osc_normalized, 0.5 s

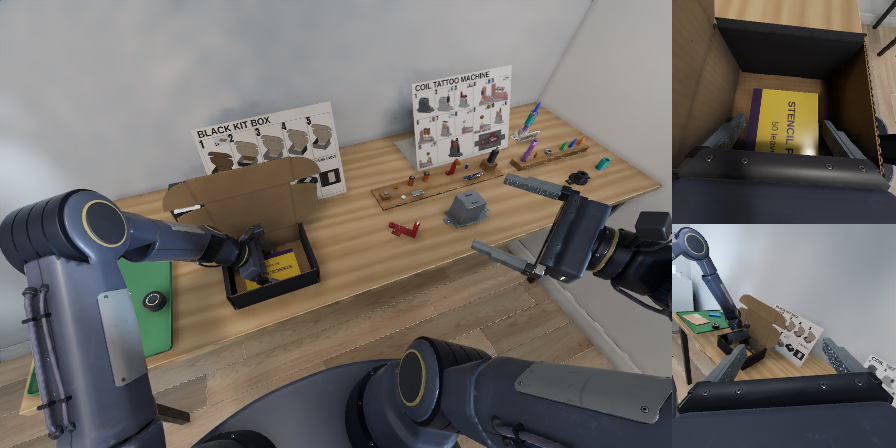R 230 -364 403, 84 53 -12, 53 -75 40, 110. L 498 -22 21, 0 -60 -80, -100 0 0, 110. Base. Camera 43 -28 746, 58 -22 -78, -36 -93 0

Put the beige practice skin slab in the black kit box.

[-0.001, -0.001, 0.000, 0.000, 0.000, 0.000, -1.00, -0.002, 0.023, 0.289, -0.017, -0.007, -0.007, -1.00, 0.000, 0.000, 0.000]
